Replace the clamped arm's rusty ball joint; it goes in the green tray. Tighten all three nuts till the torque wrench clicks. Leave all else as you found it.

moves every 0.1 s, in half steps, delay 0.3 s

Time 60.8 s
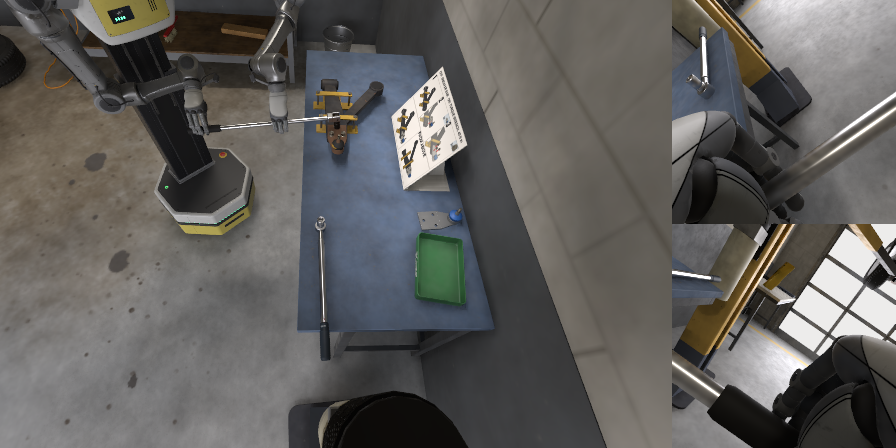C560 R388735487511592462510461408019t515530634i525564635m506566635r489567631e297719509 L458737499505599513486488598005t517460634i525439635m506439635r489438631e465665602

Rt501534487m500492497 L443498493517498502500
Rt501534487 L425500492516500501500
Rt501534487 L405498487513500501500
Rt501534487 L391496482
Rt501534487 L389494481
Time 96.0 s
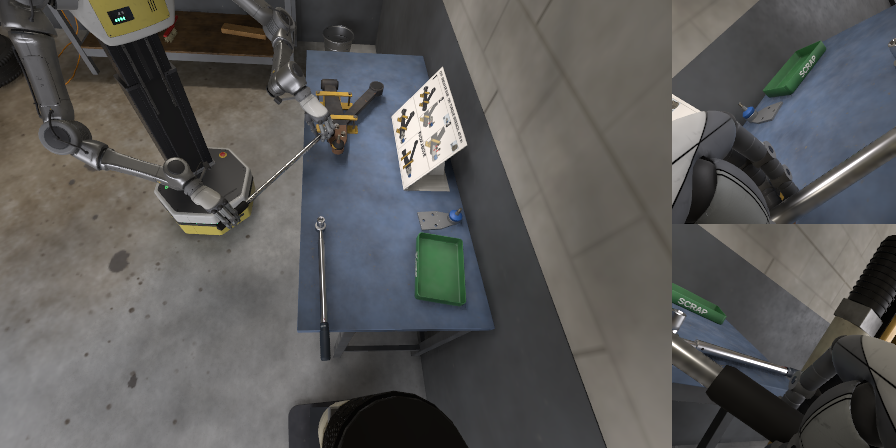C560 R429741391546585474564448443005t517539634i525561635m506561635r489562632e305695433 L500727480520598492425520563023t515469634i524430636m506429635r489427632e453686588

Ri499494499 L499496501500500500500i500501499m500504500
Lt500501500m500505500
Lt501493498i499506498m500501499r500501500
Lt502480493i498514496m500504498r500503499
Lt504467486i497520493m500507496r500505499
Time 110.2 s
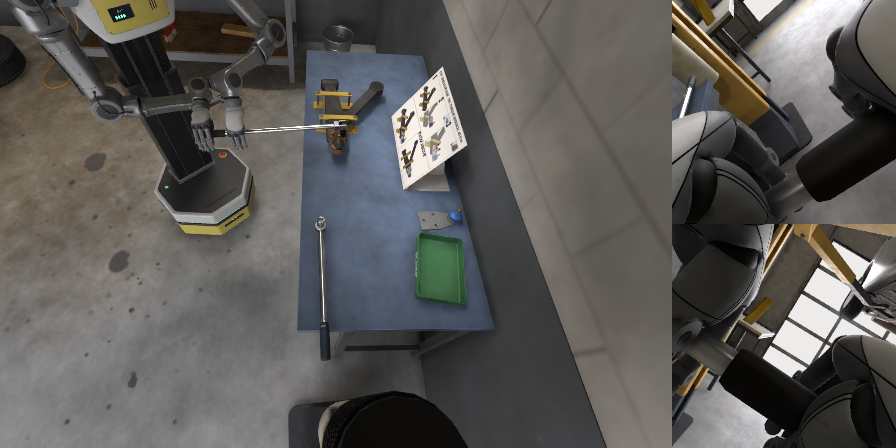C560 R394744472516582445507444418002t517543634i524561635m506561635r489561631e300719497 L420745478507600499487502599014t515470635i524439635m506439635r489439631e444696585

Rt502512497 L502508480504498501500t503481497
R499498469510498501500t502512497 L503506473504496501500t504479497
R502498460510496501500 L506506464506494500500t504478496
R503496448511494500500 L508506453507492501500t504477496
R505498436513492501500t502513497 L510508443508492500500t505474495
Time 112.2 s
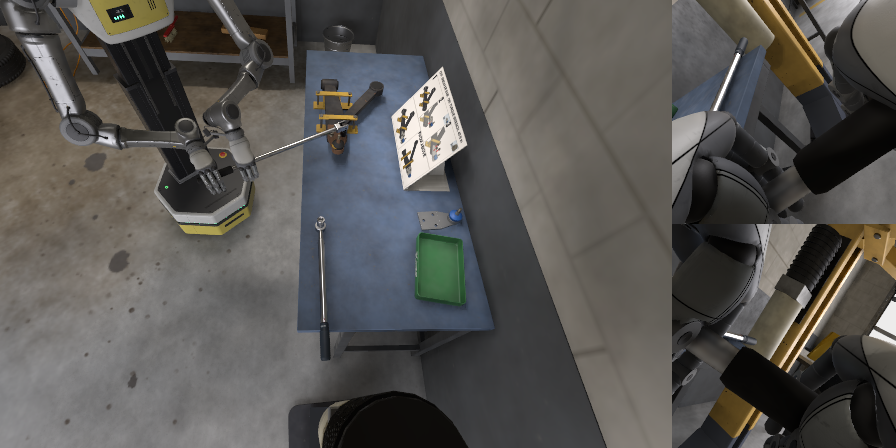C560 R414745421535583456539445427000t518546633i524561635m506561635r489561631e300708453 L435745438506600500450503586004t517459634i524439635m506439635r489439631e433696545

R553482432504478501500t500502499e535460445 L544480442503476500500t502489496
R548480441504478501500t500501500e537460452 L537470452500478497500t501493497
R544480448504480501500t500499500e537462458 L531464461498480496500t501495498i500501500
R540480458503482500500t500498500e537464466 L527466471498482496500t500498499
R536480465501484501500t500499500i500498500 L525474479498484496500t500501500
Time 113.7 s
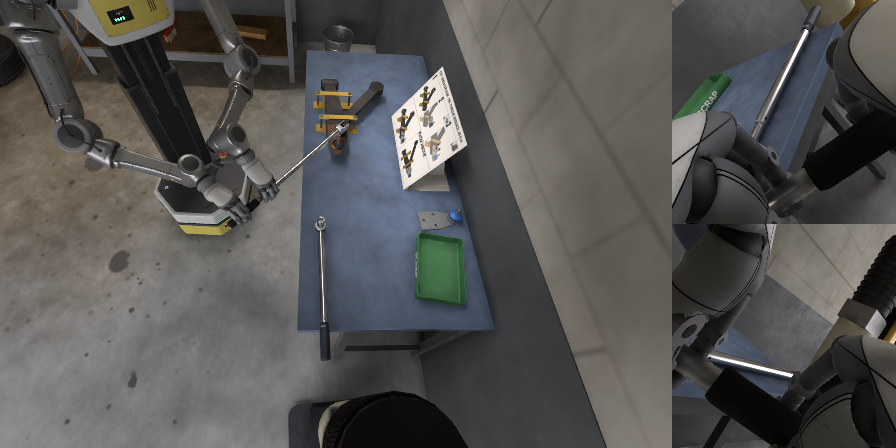C560 R438741394545585473562449441008t516537635i525561636m506561635r489562631e315693434 L453740416509600502425505566005t517460634i525438635m506439635r489439631e427684521

Ri499497499 L556490566i500495501m500495500
Rt502511497 L566486579499500499500t500502500
L572482584493502490500e555516587
Rt502511497 L573482586488502486500e552516596
L572482587485502483500e544516596
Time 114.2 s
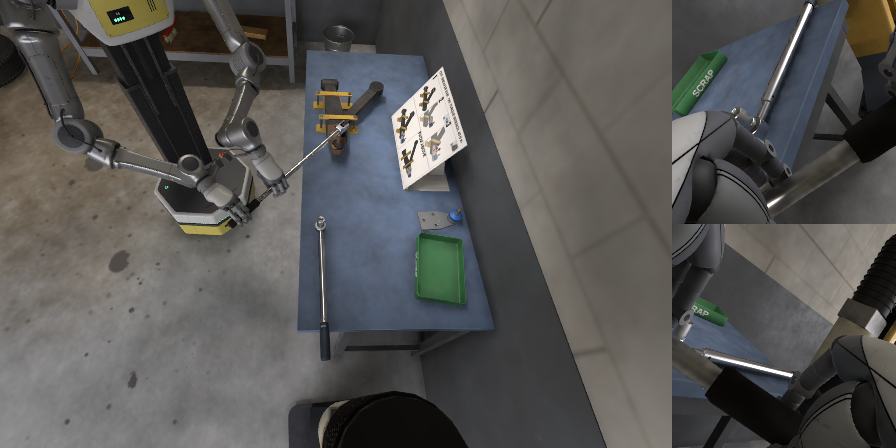C560 R439741394545585473562449441007t516538634i525561636m506561635r489562631e315693434 L462739426501600509424495565024t515469634i525429635m506429635r489428631e436685530

Rt502512497 L572482587485502483500e535512597
Ri499497499 L570482586487502485500e533506594
L572482584488500486500e530500588
Rt502512497 L566480579491500489500
L557478570494500495500
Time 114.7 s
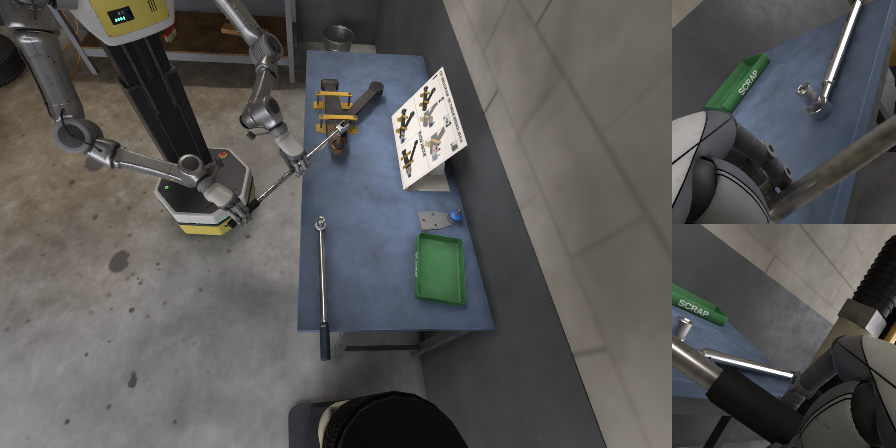C560 R438741394545585473562449441007t517538635i525562636m506561635r489562632e315693434 L482734447514599497426512566025t515470634i525429635m506429635r489428631e447689557

Rt502512497i500496499 L546478559497500497500
Rt502513496 L535480547
Ri500495499 L522486532
Rr500499499
L500496506
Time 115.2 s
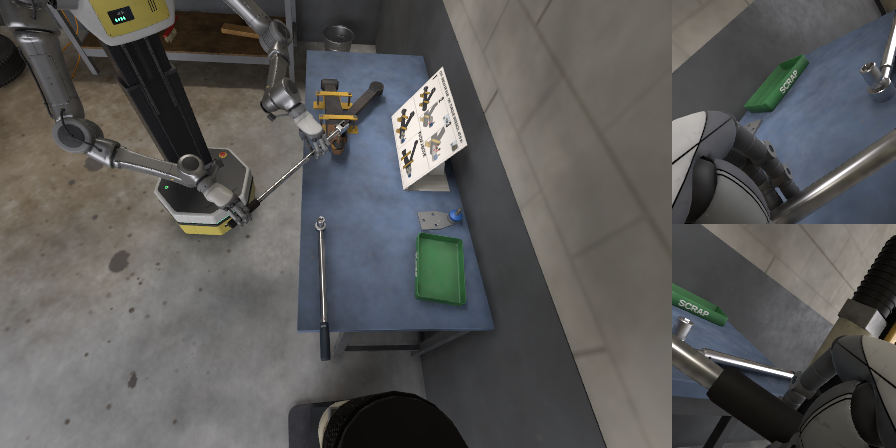C560 R438741394545585473562449441007t517539635i525562636m506561635r489562632e315693434 L497729464520598491427521565025t515470634i525429635m506429635r489428631e453687574

Ri499494498
hold
Rt503513496
Ri498494498
L496496504
Rt503514495 L497494509
L497494509
Ri499493497r500498500 L497496506
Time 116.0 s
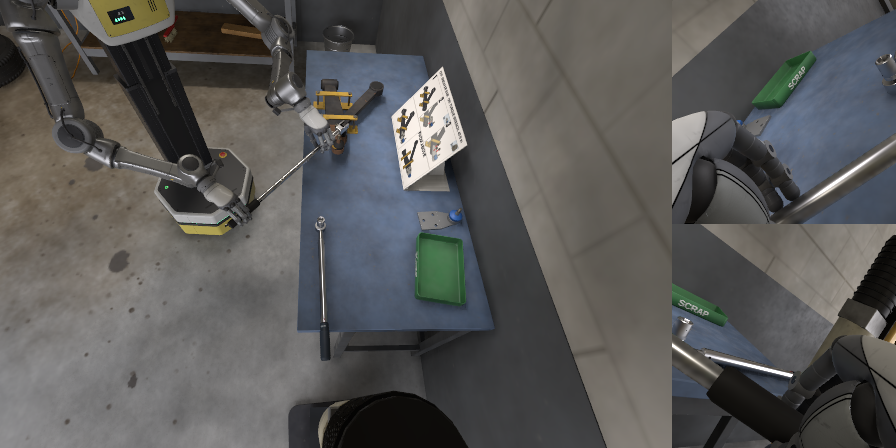C560 R439741394545585473562449441006t517539635i525562636m506561635r489562631e315693434 L500728467520598492427520565025t515470634i525429635m506429635r489428631e453687575

L497498503
hold
Ri500494498
Ri500494499 Lt501497500i500503500m500503500r500503500
Lt501495500i500505500m500505500r500504500
Lr500504500
L497496503500502500500t501496500i500505500m500505500r500505500
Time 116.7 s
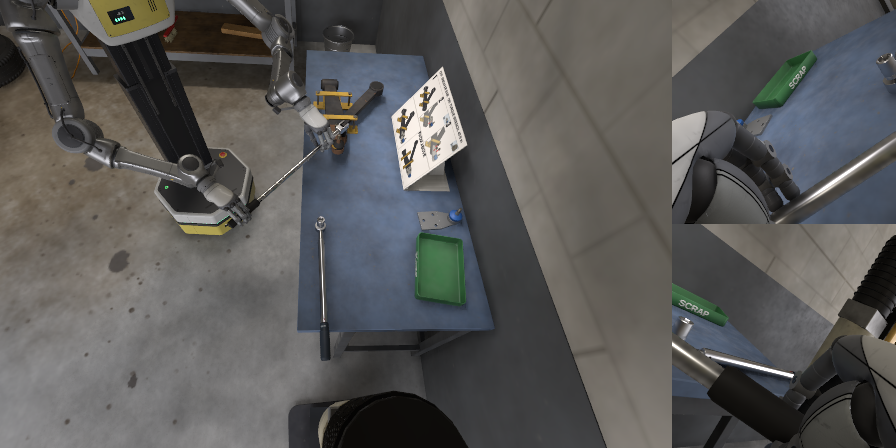C560 R439741394545585473562449441005t517540634i525561635m506561635r489561632e315693434 L500728468520598492427520565025t515470634i525429635m506429635r489428631e453687576

Lt501497500i499500500m500505500r500505500
Rr500500499 Lt501497500i500499500m500501500r500505500
L497498503500498500500t501489497i499507498m500503498r500501500
Rt503514496 Lt502476491i498515495m500507496r500504499
Lt504467484i497520492m500511494r500506498
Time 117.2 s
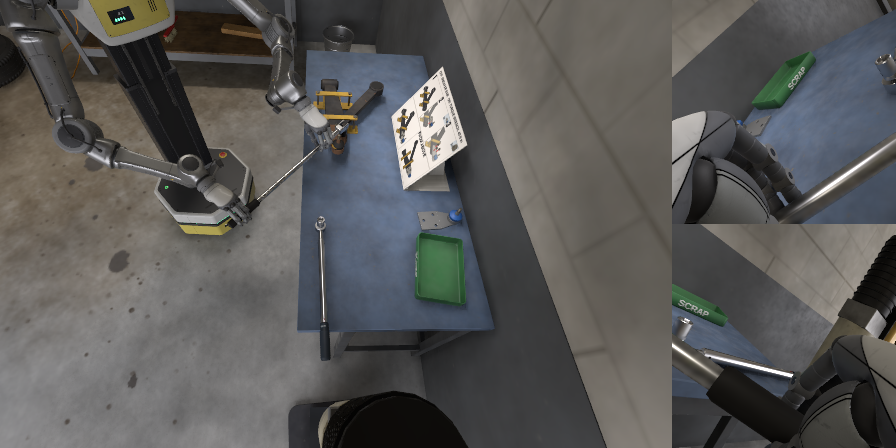C560 R439741394545585473562449441005t517539634i525561636m506561635r489561631e315693434 L500728468520598492428520566015t516465634i525433636m506434636r489435632e454686577

Lt503468485m500511495
Rt503515496 Lt503468485i498519492
R497490503 L497494503t503468486m499511496r500507498
R497484503r500499500 L496488502t503468486i499519493
R496476502t503515495i499493497 L496478502t503468486
R496468502 L496468499t503468485e511484494
R489464506500502500500r500499500 L494458500499502499500t503467485r500507497
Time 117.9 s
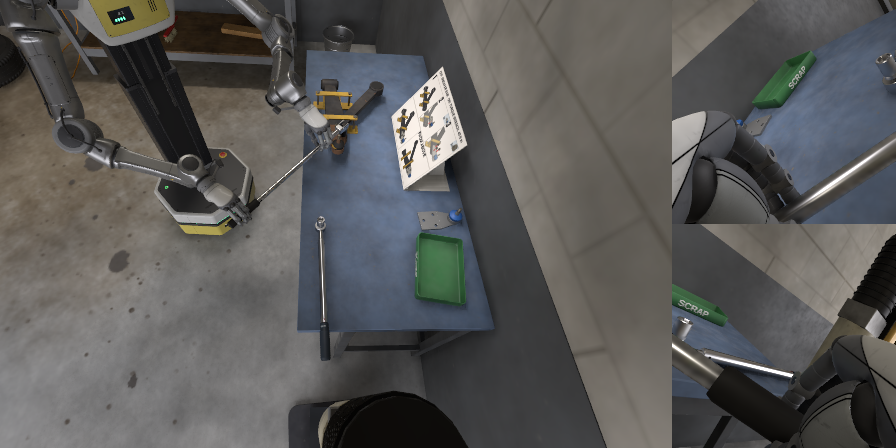C560 R438741394545585473562449441006t517539635i525562636m506561635r489562631e314693434 L500728468520598492427520566011t516462634i524435635m507435635r489435632e453686577

R479464516500504500500i498493498 L489452503499506499500t503467485
R467468529500508500500 L485452508500508497500t503467485
R456476541500512500500e472510504 L485460510501512499500t503467485r500506498
R449484551501514499500e469518512 L486470515501514499500t503467485
R447490560501516499500e468526522 L485478516500516500500t503467485
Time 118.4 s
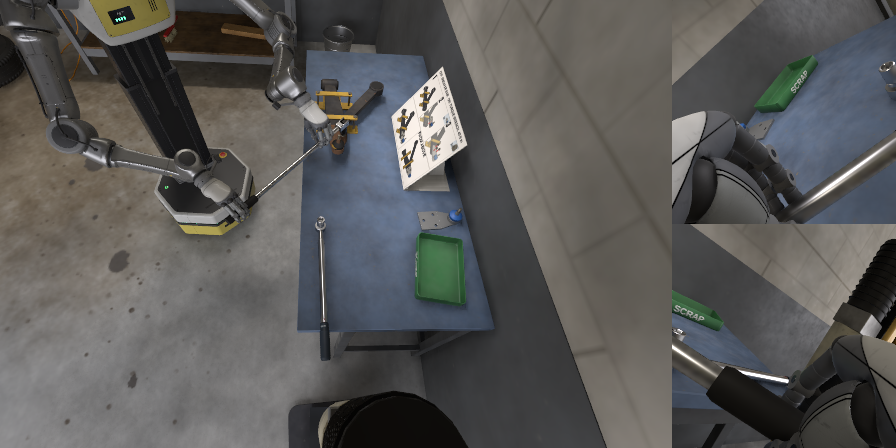C560 R436734395544585472561449439004t517541634i525562635m506561635r489562631e310692431 L499722468520598491429520567011t516463634i526436635m506436635r489436631e456683579

R448478561501518499500e474526525 L485468519500516500500t503467485
R454458558500516500500i499491497 L485448519501516499500t503467485m500509496
R461436532500510500500t502513495 L479426508t503467485i497517493
R467424491500500500500 L466416490500500500500t503467485
R458434452500494500500t502513496r500499500e459456450 L441430469500492500500t503467485e507492455
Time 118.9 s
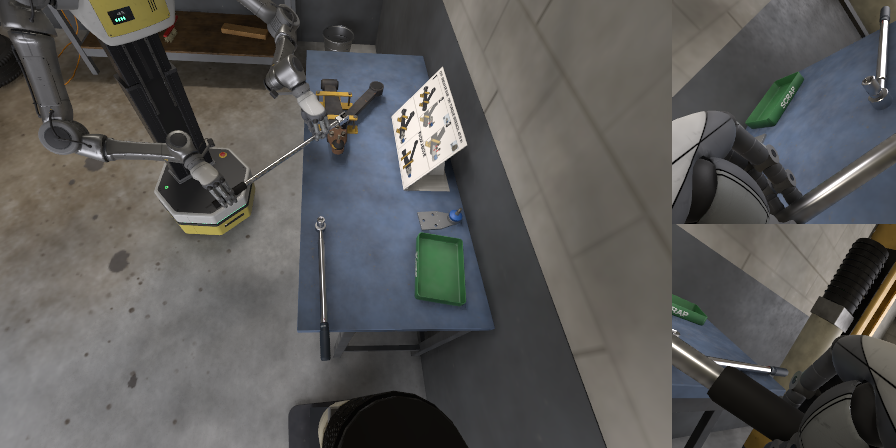C560 R424730408542585467551448431004t517541634i525562636m506561635r489562631e301697436 L496716472519598490438520576011t516463634i526436635m506436635r489436632e460678586

R436462428499490501500 L411462455500490500500t503467485e492516438
R417488425500490503500t502512496 L394488449500490500500t503467485r500507497e477534429
R412496428500490500500 L387496451499490501500t503467485e468538423
R416494432500490500500 L391496455499488501500t503467485e465534420
R423496436499490501500t502512496r500499499 L398498459500490500500t503467485e464532422
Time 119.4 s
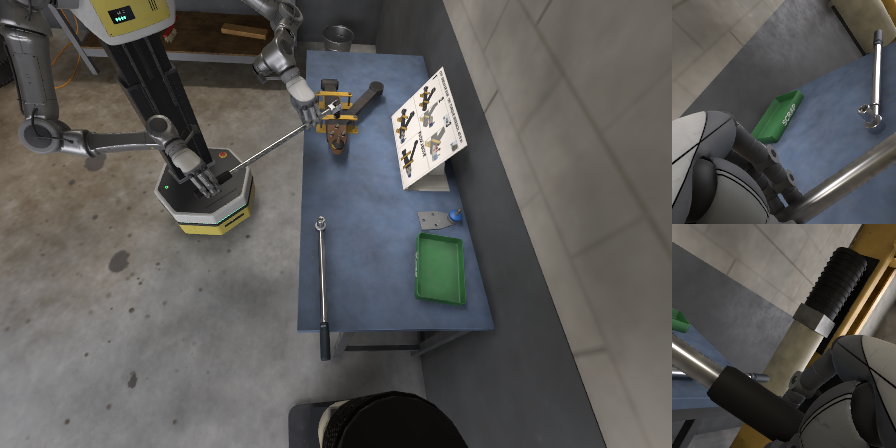C560 R413717401542585468554448433004t517540634i525561635m506561635r489562632e286689427 L483703467520597490437521575011t516463634i525436635m507435635r489436632e459679576

R432496441499490501500i499491498 L408500460500490500500t503467485e464528425
R438498447499492501500 L415498464499492501500t503467485e464522430
R442496454500494500500 L423498468499492501500t503467485e466518437
R448496459500494500500 L431496474500494500500t503467485e466514443
R455494466499494501500i498491497 L440496476500494500500t503467485e469510449
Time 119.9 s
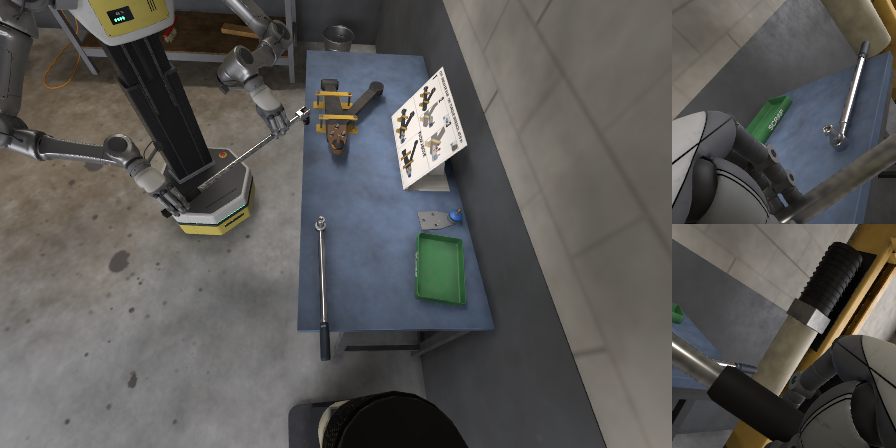C560 R393718384544585472560449438005t517540634i525561636m506561635r489561631e267678423 L458704456520598491430521569011t516463634i525436635m507435635r488436632e450687559

R461494471499494501500 L447496480499494501500t503467485e472508457
R468494475 L456496486t503467485e476506464
R473496482500496500500t503514496i498491496 L464496488500496500500t503467485e479504469
R481494488 L474492492t503467485e485502475
Rr500500501 Lt503467485e494500486
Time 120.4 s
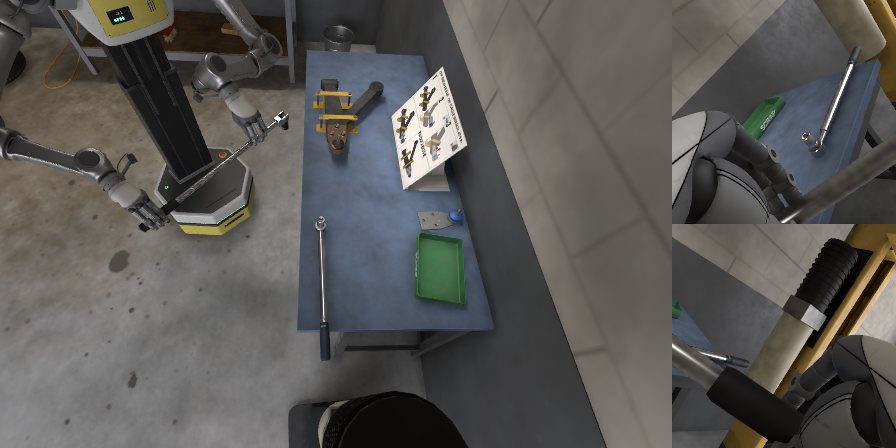C560 R381718374545585474563449441005t517540634i525561636m506561635r489561631e258673423 L442705449520598491427521565011t516463634i525436635m507435635r488436632e442690548

Lt503467485
Ri499493497 Lt503467485
L499494504t503467485
Rt503514497i500493498r500500499 Lt503467485 B501499501
Lt503467485 B504495505
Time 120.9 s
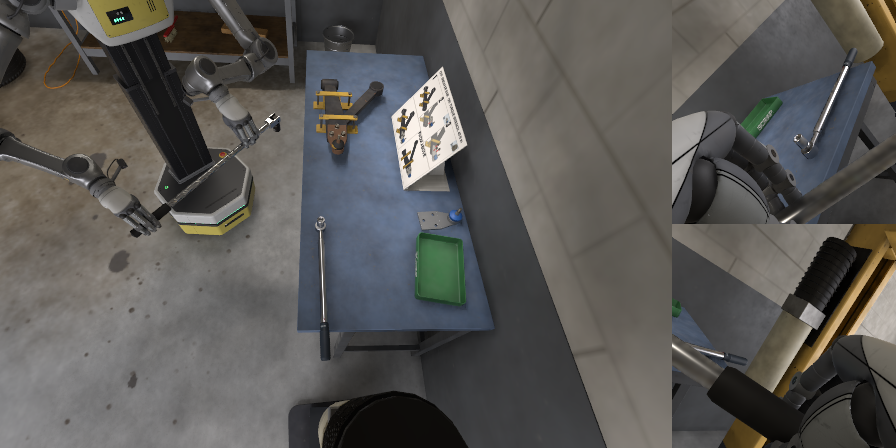C560 R378718371546585474564449442004t517540634i524560635m506561635r489561632e257672424 L438705447520598492426521564011t516463634i525436635m507435635r488436631e440691545

Lt503467485 B508490510
Rt502513496 Lt503467485 B513485515
Ri498491497 Lt503467485 B517479520
Lt503467485 B522474525
R497494503i498490497 L499492501t503467485 B526469530
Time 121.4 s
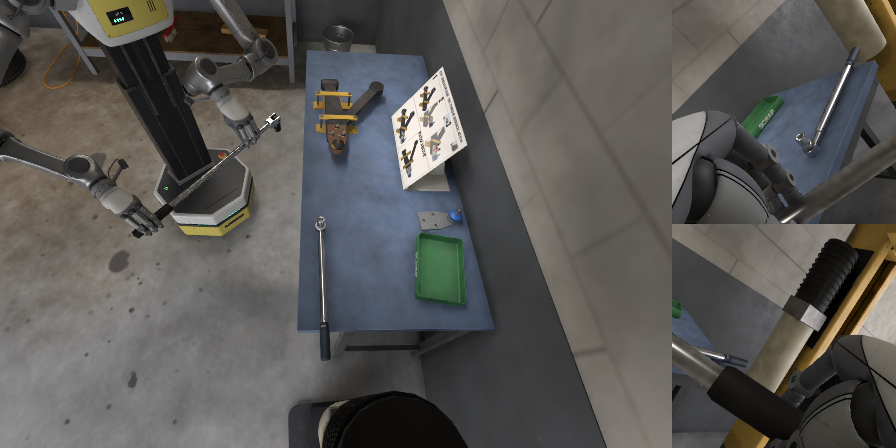C560 R381718369546585475565449443005t517541635i526562636m506561635r489562631e260672417 L439705446520598492425521562011t516463634i525436635m507436635r488436631e439691543

Lt503467485 B531465535
Rt502512495i498490497 Lt503467485 B534461539
Lt503467485 B538457543
Ri498490497r500498500 Lt503467485 B541454546
Rt502512496r500499500 Lt503467485 B544451549
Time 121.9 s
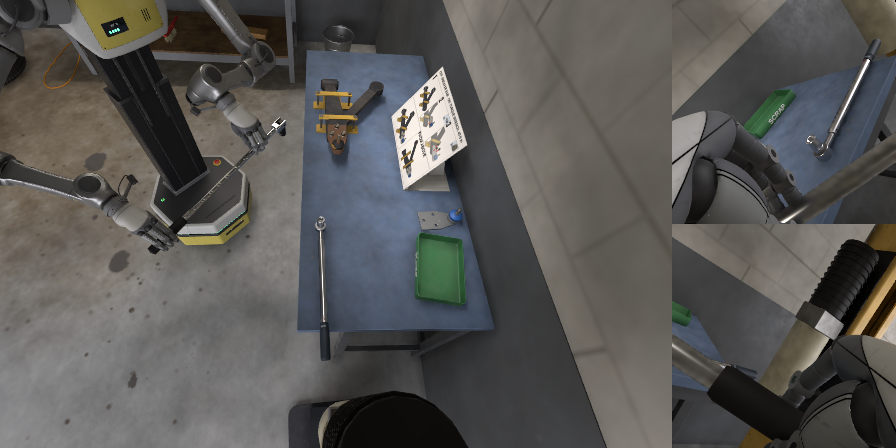C560 R398718356548585480570449450005t517541635i525562636m506561635r489562631e274672390 L448705438521598494419521554011t516463634i525436635m507436635r488436631e438691535

Lt503467485 B546448552
Lt503467485 B548446555
Rr500501500 Lt503467485 B550445556
Lt503467485 B552444557
Lt503467484 B552443558
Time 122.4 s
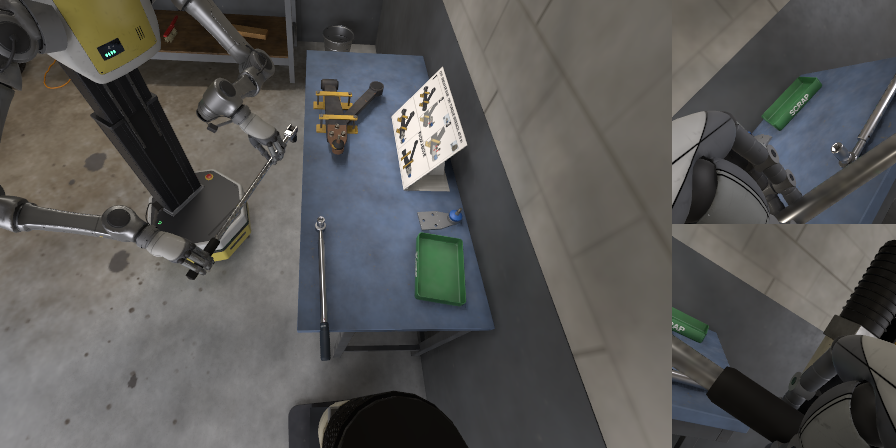C560 R430718338551585489578449463005t517540634i525561636m506561635r489561631e302672349 L465705428522598498411521540011t516463634i525436635m507435635r488436631e439691521

R499494504 Lt503467484 B552442559
Lt503467484 B552442558
Lt503467485i497518493r501507497 B551443557
Lt503467485 B550445556
Rt502513496 Lt503467485 B548447554
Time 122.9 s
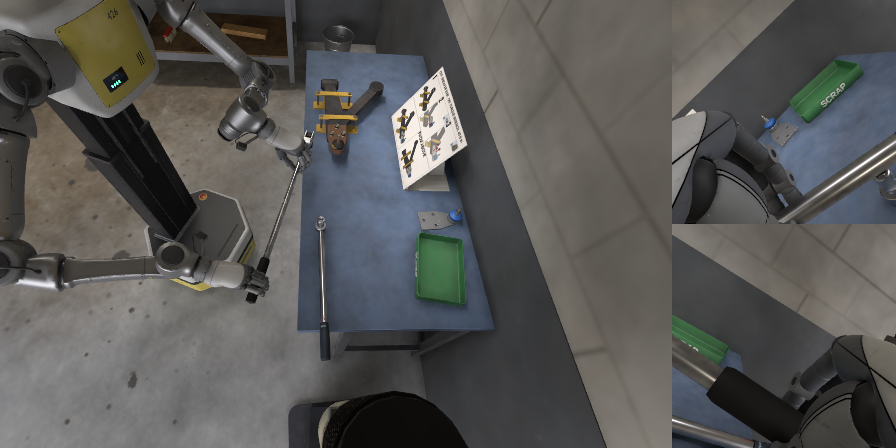C560 R472718325552585499583449480005t517540634i525561636m506561635r489562631e344672310 L487705421522598503404521520011t516463634i525436635m507436635r488436631e442691506

Lt503467485 B546449552
Lt503467485 B544451549
Lt503467485 B541454546
Lt503467485 B537458542
Lt503467485 B533461538
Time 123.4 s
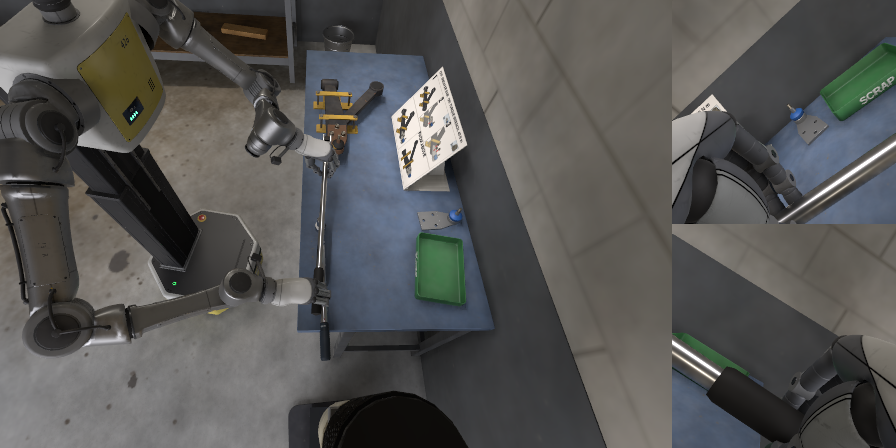C560 R512718321551585510586449496005t517540634i525561636m506561635r489562631e389672282 L509705418521598507402521501011t516463634i525436635m507436635r489436631e448691493

Rt503514496 Lt503467485 B530465534
Ri499492496 Lt503467485 B526470530
Lt503467485 B522475525
Lt503467485 B517480520
Lt503467485 B512485515
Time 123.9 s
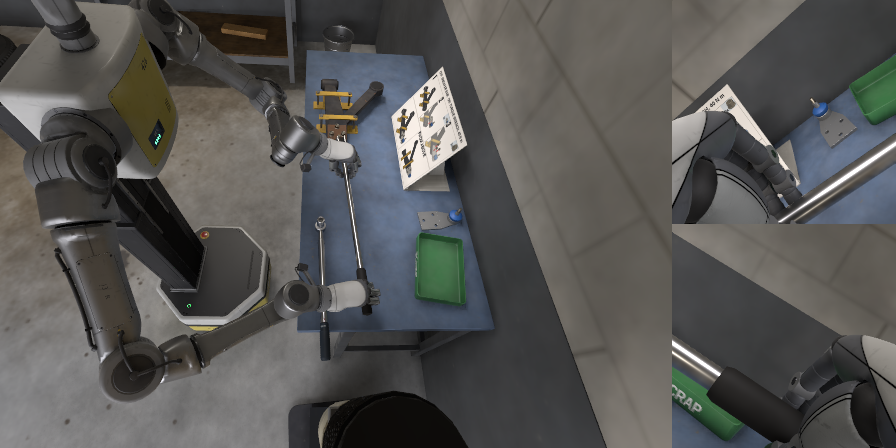C560 R541718322549585517586449508005t517540634i525561636m506561635r489562631e423672267 L525705418520598509403521488011t516463634i525436635m507436635r489436631e454691485

Ri499492498 Lt503467485 B508491509
Lt504467485
Rt502512497 Lt504467485
Lt504467485
Lt504467485
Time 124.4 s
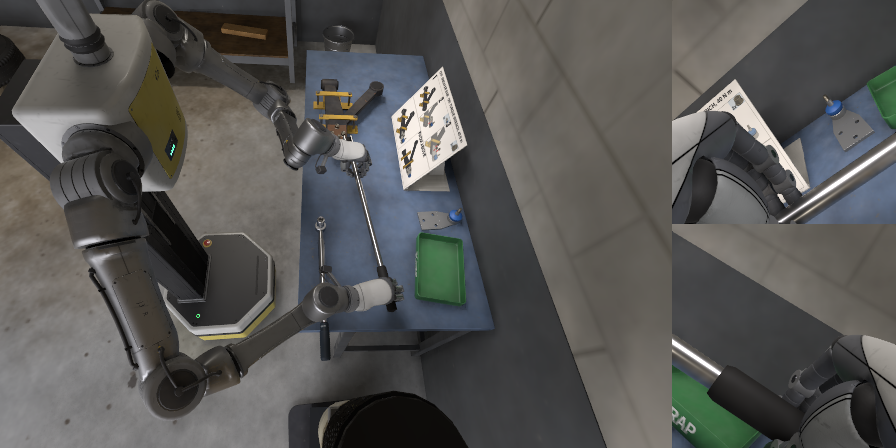C560 R553718324548585519585449513004t517541634i525561635m506561635r489562631e435672263 L531705418519598511404521482011t516463634i525436635m507436635r489436631e456691482

Rr500499500 Lt504467485
Lt504467484
Lt504467484
Rt502512496 Lt504467485i497518492
Ri498491498 Lt504467485m499508496
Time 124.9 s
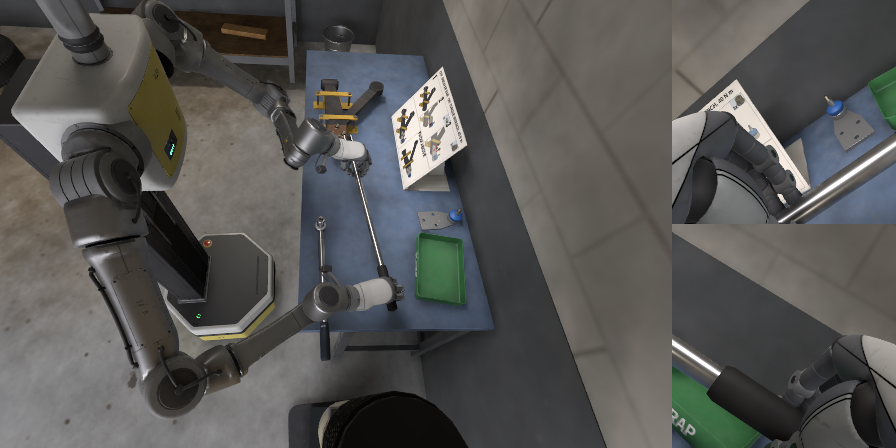C560 R553718324548585519585449513005t517540635i526562635m506561635r489562632e435672263 L531705419519598511404521482011t516463634i525436635m507436635r489436631e456691482

Lt504467485
Lt504466485
R497506503499500499500i498490497r500499499 L496506502t504466485
R497524503497500497500 L496528504499500499500t504466485m500508497
R496544504494500497500i498490496 L495556506494500500500t504466485
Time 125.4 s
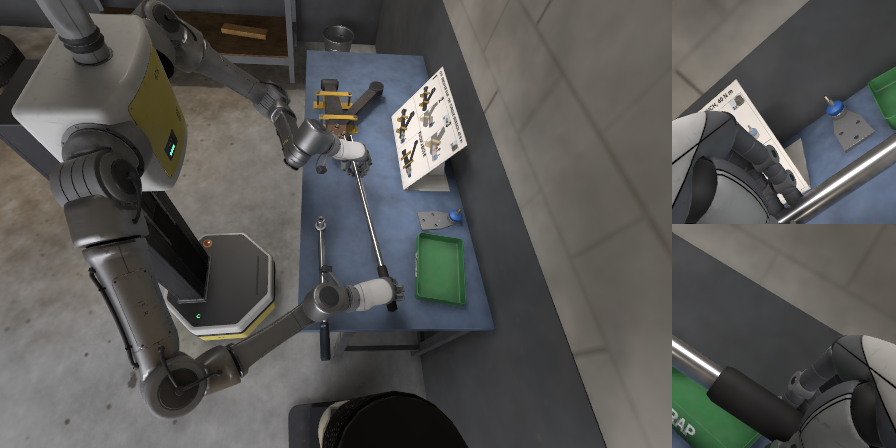C560 R553718325548585519585449513006t517540635i525562636m506561635r489562632e435672263 L531705419519598511404521482011t516464634i526437635m506436635r489436631e456691482

R497558506493500499500 L496574507493498502500t504466485e471522508
R497568506492500506500 L496584507492498512500t504466485e475518504
R497572506491500519500t503513495 L500582506491498524500t504466485e489512495
R497566503490500529500 L502574504488500533500t504466485e502504486
R496558502488500533500i499492497r500500501 L504560501490500537500t504466484e514496483
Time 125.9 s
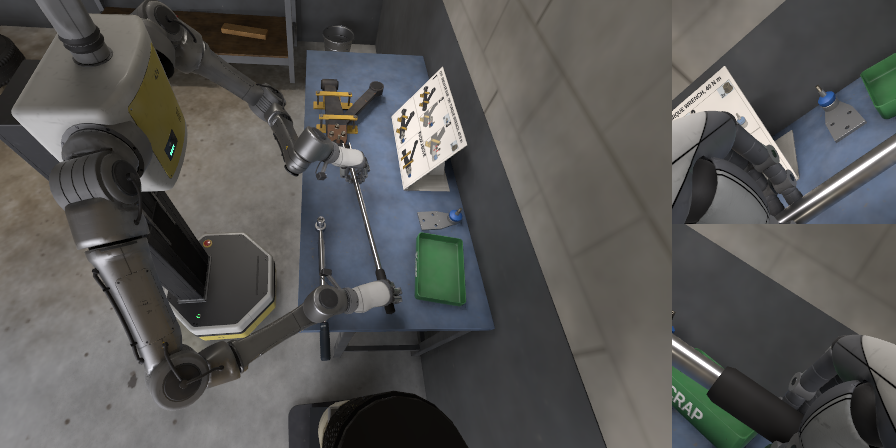C560 R553729325549586516585449515005t517539635i524561635m506561635r489562631e434682270 L531719419518598508404519481011t516464634i526437635m506436635r489436631e450696483

R493550502490500534500 L503548503493500537500t504466484e521488478
R492544500491500533500 L503542503491498536500t504466484e526486475
R492536500491500530500t502513496 L501538501491498533500t504466484
R493530502492498526500r500500499 L501532501494500527500t504466484
R496522502492498520500t502512497i499492497 L501520501496500521500t504466484
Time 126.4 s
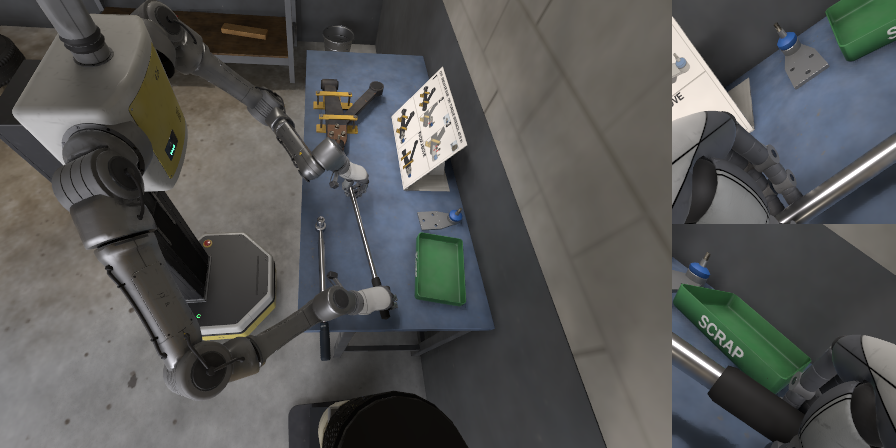C560 R552747325526596509595473518004t517540634i525561635m506561635r489562632e449670270 L531738420487599500403487480011t516464634i526436635m506436635r489437631e452695479

R496514502495500514500 L500512503496500516500t504466484
R496504502497500509500 L499504501497500509500t504467485i496518492
R494502503499500504500r500498499 L499498501t504467485
Lt504467485
Rt502509498 Lt504467485
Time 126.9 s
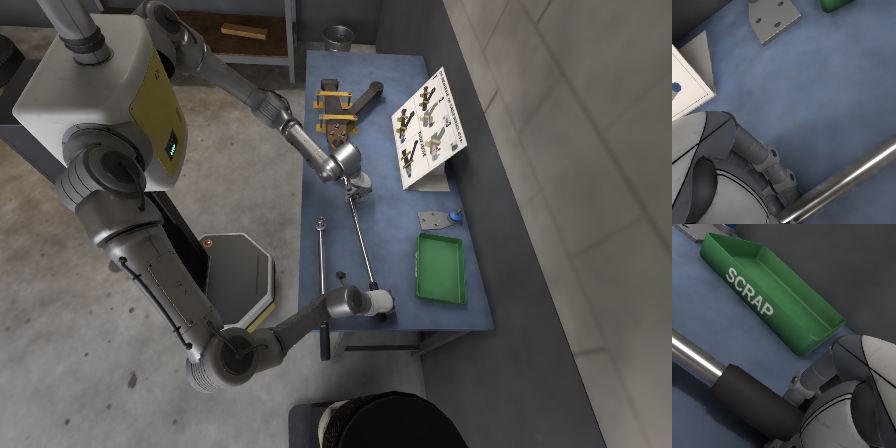C560 R551755325507600504598492520003t517542634i525562635m506561635r489563632e459663273 L531746420467594495408467480011t516463634i526436635m506436636r490436631e455693475

Rt502508498i498489497r500497499 Lt504467485
Rt501503499i498494497m500505500r500502499 Lt504467485
R494500503499498499500t500498499i498498497m500508500r500504499 Lt504467485i499518493
Rt499492500i499503498m500511501r501505499 Lt504467485
R496500502501502499500t498485501i499509499m500511501r501512500 Lt504467485m500508496
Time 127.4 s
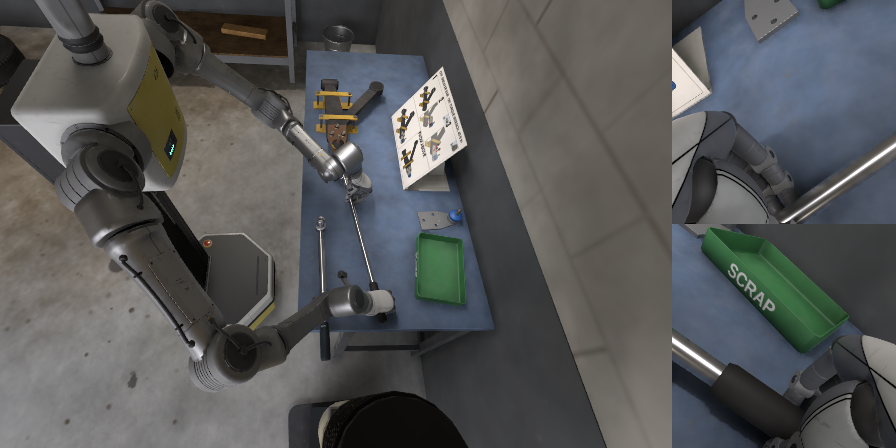C560 R551755325506600504598494520003t517543633i525563636m507562635r489564631e460662273 L531746419466594495408466481011t516463634i523436635m506436636r489436631e456693475

R496498502501504499500t496479501i499514500m500510500r500513500 L496496502t504467485
Rt496477501i499514500m500511500r500513500 Lt504467485i496519492
Rt496479501i500510500m500506500r499509500 Lt504468485
Rt497483501i501505501r500503500 Lt504468485
Rt498487501i502500501r500499500 Lt504468485m500509496
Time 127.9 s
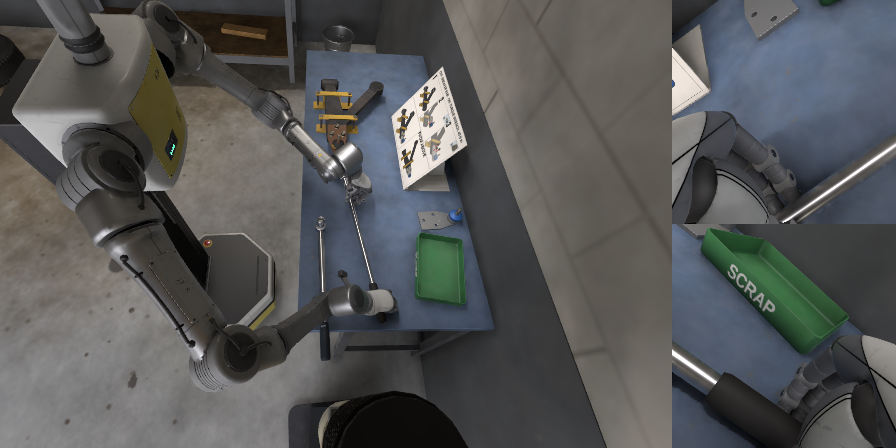C560 R551755325506600504598493519033t515528633i523577634m507578635r489580631e460663273 L531747420466594495408466480011t516463634i525435636m506435636r490436631e455694475

Rm500499500r500497500 Lt504468485
R496504502499498499500 Lt504468485
R494504500t499495501 Lt504468485
Rt499496501 Lt503468485
R496504499500500500500t499497501 Lt503468485
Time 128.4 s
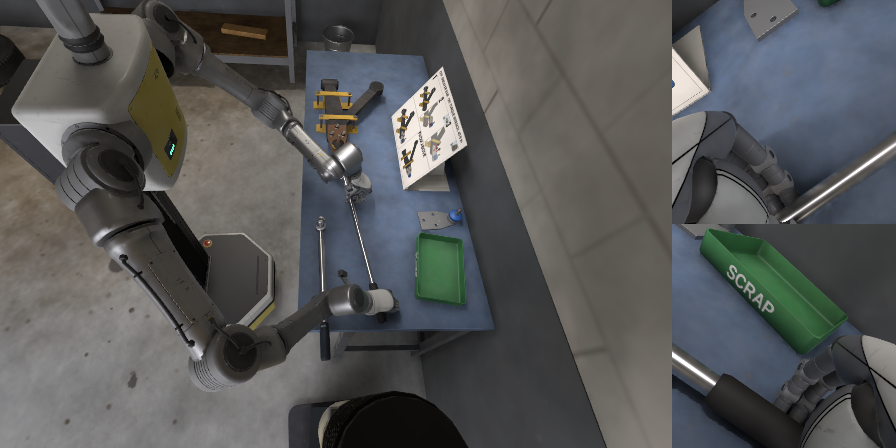C560 R551755325506600504598493519048t513516633i525581635m507580636r489581631e460663273 L531747420466594495408466481011t516463634i523435636m507435636r489436631e455694475

R496504499t500498501 Lt503468486
Lt503468486
Rt500500501 Lt503468486
R496494499 L501496501501500501500t503468485
R496476499t500501500 L509504503504500501500t503468485
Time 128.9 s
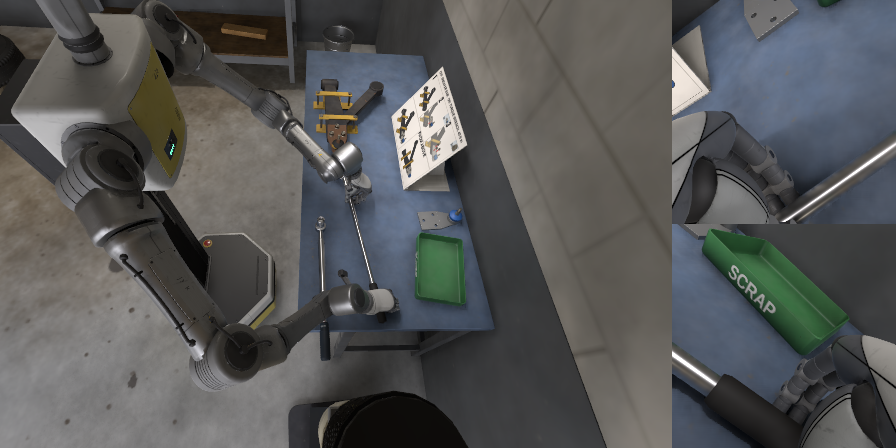C560 R551755325506600503598494520047t513517634i525581635m507580636r489581631e460662273 L531747420466594495408466481011t516463634i523435636m507435636r489436631e455694475

R497450500t500502500e507464487 L516510504504502501500t503468485i499519492
R497426500t501504499e511444480 L519514504t503469486
R499414501e509438478 L519516504499504499500t503469486m499510495
R499414501e509436481 L519520504t503470487
R499422501e507440484 L514524502494502497500t502471487i496521491m499512494
R497434500e510446490 L510520504494500497500t501482491i497514494r499501500
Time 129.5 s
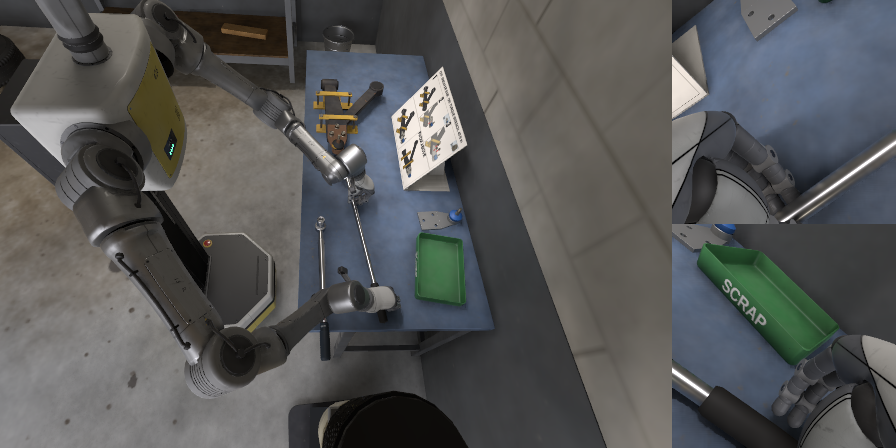C560 R550744325507600503598493520044t513520635i525581635m507580636r489581631e461652268 L534749420465594498408465481011t517462633i526434636m507434636r490435632e459691472

R496456502e505468494 L504526507496500499500t500485493m500503499
R497476503e506484500 Lt501484493
R497492503 L497504503499500499500t498512506i501499502m501496504r500498502
R499496501 Lt498509505i501502501m500499503r500501502
Lt498507505i501504501m500500503
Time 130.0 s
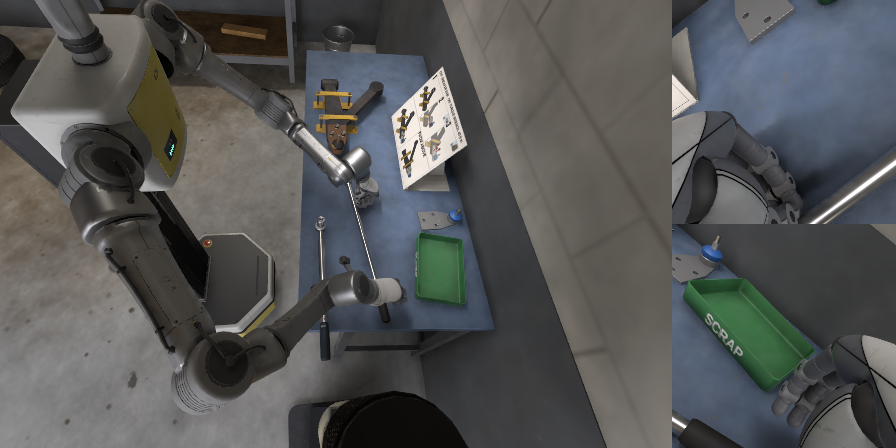C560 R550728325506600504598493520043t514521634i525581635m507580636r489581631e461641265 L539754421466594495408465484000t519448629i524440634m506444632r489442629e459691471

Lt499504503i500507499m500504501r500504500
Lt500496498i498508497m500502499r500503500
Lt502481491i496516493m500507496
L499498501t503471485i495521491m499510495
Lt502479491i497516494m500507497
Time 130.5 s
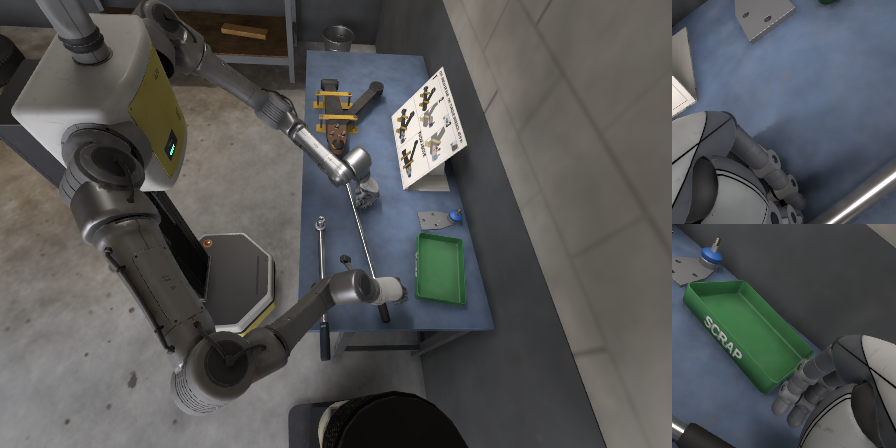C560 R550728325506600503598493520043t514521634i525581635m507580636r489581631e461641265 L539754421466594495407466484000t518451634i526441636m506443636r489443631e459691471

L499498501t502490496i498511496m500503499
R499496501 L496500502t500501500i498506498m501497501
Lt499504501i499504499m500496502
Lt499503500
Li499503499
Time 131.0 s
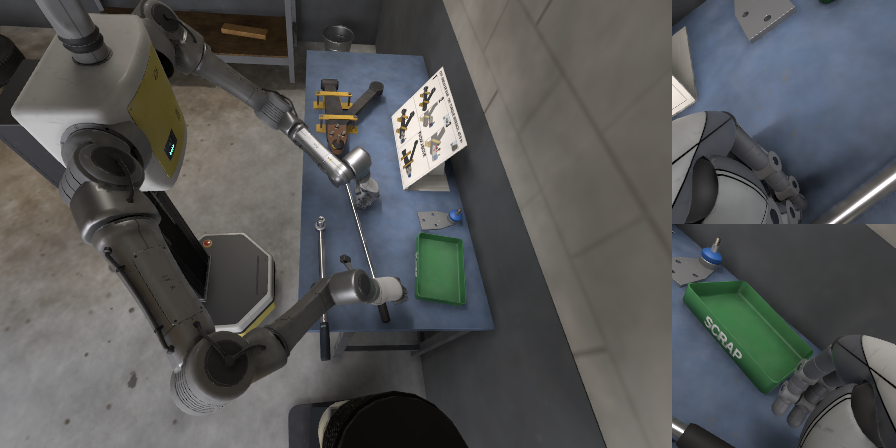C560 R550728325506600503598493520043t514521634i525581635m507580636r489581631e461641265 L539754421466594495407466484000t519448632i526441636m506449633r489445631e459691471

Lt500502500
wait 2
R497498506
L499498501
hold
Lm500497501
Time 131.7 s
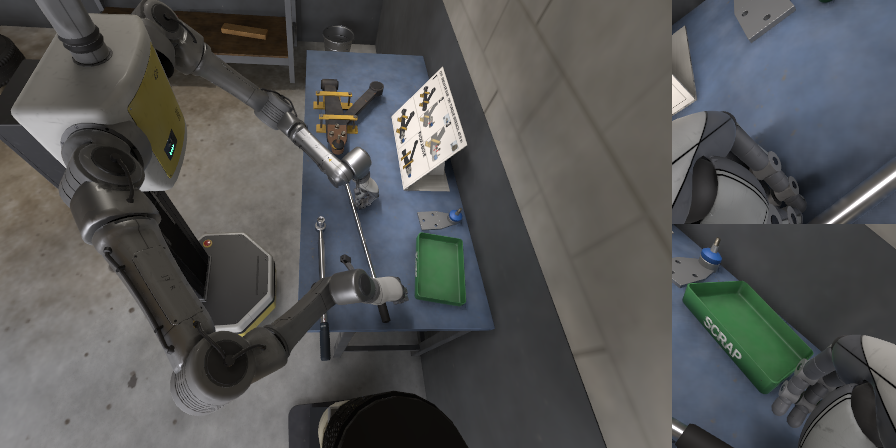C560 R550728325506600503598493520043t514521634i525581635m507580636r489581631e461641265 L539754421466594495407466484000t518451632i526441636m506447634r489445631e459691471

L497498503
hold
Lt499505501i500499500m500495502r500497501
Lt497518502i502485502m500486502r500486502
Lt494534502i503470502m500474503r500475501
L496500502500502500500i500469500m500472500r500472500
Lt494534499i499470499m500481499r500481499
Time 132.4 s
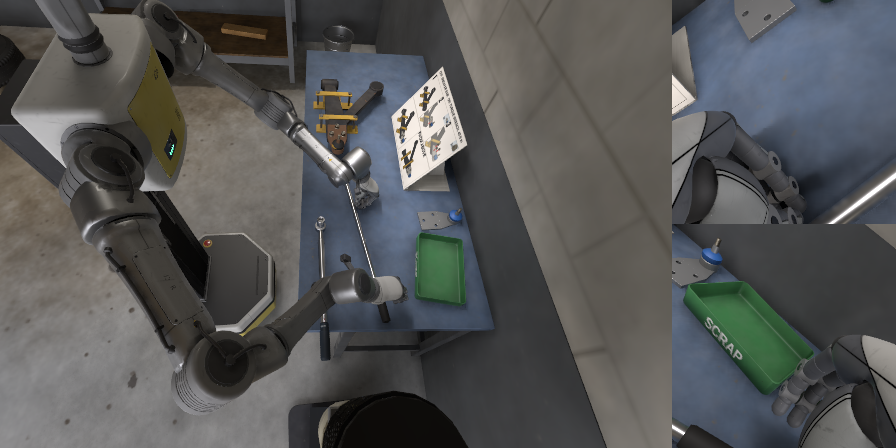C560 R550728325506600503598493520043t514521634i525581635m507580636r489581631e461641265 L539754421466594495407466484000t518454632i526440636m506441636r489441632e459691471

Lt496525498i499475498m500488499r500489499
L497500503t497518498i498476497m500486499r500493499
L499486504t500501500i499477497m501487499
L496468507t501493501i499481497m501489499
L492448512500498500500t501491501i500493499m501500500
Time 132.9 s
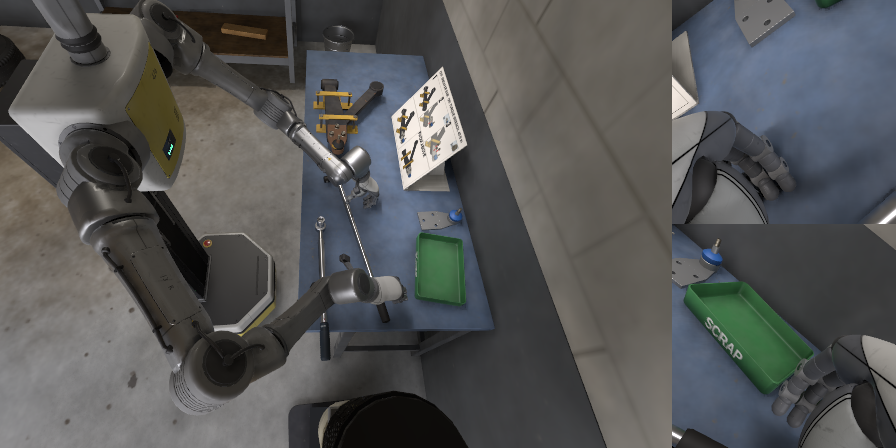C560 R550728325506600504598493520043t514521634i525581635m507580636r489581631e462641265 L539753420467594495407467485068t511497633i524414635m506413635r488411632e459691471

L484440523501498496500i501508502m500504501
L473448540501500490500i501512503m500505501
L465462555502502489500
L461476562502502489500i500505501m500502500
L462482563501500487500e458508565
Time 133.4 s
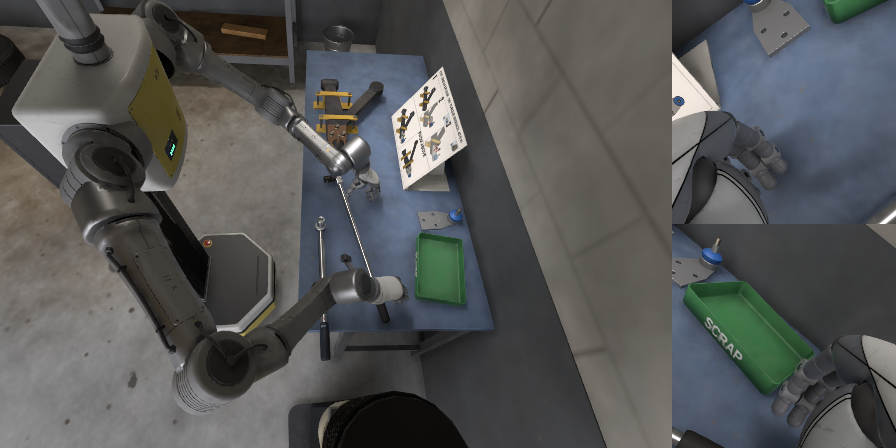C560 R550728325506600504598493520043t514521634i525581635m507580636r489581631e461641265 L536742425470595495406470484068t512490634i524404634m507407635r488408632e457691479

L462484563501500487500
L462484563501500487500
L459484563502500489500
L459484563504500487500
L459484563504502487500
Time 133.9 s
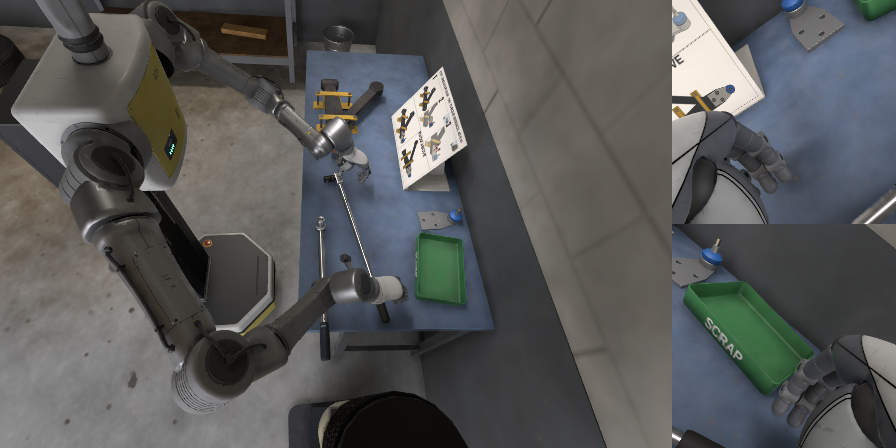C560 R550728325506600504598493520043t514521634i525581635m507580636r489581631e462641265 L528737441482598497403482484064t512489634i524409635m507409635r488408632e444694496

L461486565502502486500
L461486565501500487500
L464486559502500489500e446490551
L468486549502500489500e456488544
L477490536
